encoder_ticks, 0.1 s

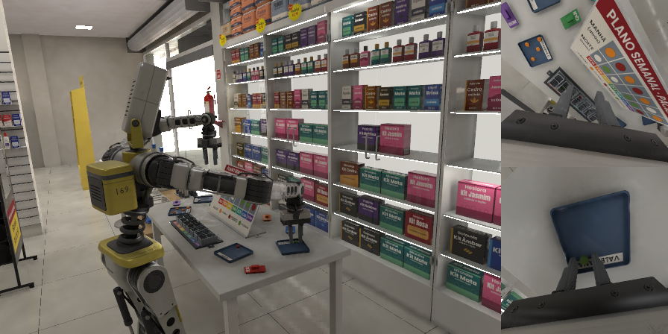R joints 71 62 -86 80 -96 76 -36, 469 -406 17, 0 0 -100, -82 57 0, 27. L joints 116 27 -99 88 -67 94 -100, 460 99 283, 0 0 -100, 35 -94 0, 40. Torso joints 473. Base. Camera -534 -1210 589, 68 71 -20, 71 -70 -5
2861,2756,1065,2961,953,2914,1634,27,3368,2351,918,3044,1283,3114,914,40,473,0,0,2048

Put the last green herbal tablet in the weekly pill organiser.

2861,2755,1065,2960,954,2914,1634,24,3368,2351,918,3044,1283,3114,914,40,473,0,0,2048
